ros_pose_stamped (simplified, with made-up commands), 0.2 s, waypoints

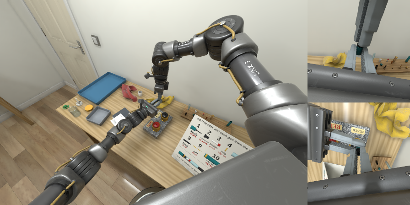R 599 -240 225, 0 0 -100, 84 -55 0, 8. L 598 -237 194, 43 -90 0, -90 -43 0, 12. Base. Head -20 48. Camera 124 -27 750, 63 -23 -74, -34 -94 0
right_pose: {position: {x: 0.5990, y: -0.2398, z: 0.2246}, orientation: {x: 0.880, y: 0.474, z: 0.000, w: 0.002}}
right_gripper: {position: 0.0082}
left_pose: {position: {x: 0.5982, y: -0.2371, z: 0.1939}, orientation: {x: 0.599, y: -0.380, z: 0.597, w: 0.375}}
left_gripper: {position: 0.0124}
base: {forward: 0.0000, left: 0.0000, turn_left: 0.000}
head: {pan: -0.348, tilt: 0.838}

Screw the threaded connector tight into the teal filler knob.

right_pose: {position: {x: 0.5993, y: -0.2399, z: 0.2245}, orientation: {x: 0.967, y: 0.256, z: -0.001, w: 0.002}}
right_gripper: {position: 0.0004}
left_pose: {position: {x: 0.5980, y: -0.2371, z: 0.1937}, orientation: {x: 0.598, y: -0.380, z: 0.597, w: 0.375}}
left_gripper: {position: 0.0003}
base: {forward: 0.0001, left: 0.0000, turn_left: 0.000}
